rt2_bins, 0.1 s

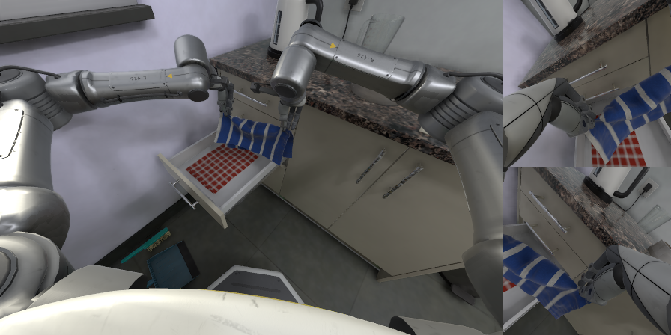R 622 -40 806, -1 -1 -100, 96 -28 -1, 0, tips 17 40 134, 25 53 135, 6 52 136, -11 52 132. L 683 178 804, -1 0 -100, -96 27 1, 0, tips 17 -41 134, 25 -53 135, 7 -52 136, -11 -52 132. Base. Camera 131 11 1162, 63 8 -77, 13 -99 0

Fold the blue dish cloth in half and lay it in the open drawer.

0 137 142 120 128 128 124 255 128 128 128 128 128 128 128 128 128 128 128 128 141 140 121 128 129 123 254 128 128 128 128 128 128 128 128 128 128 128 128 128 128 128
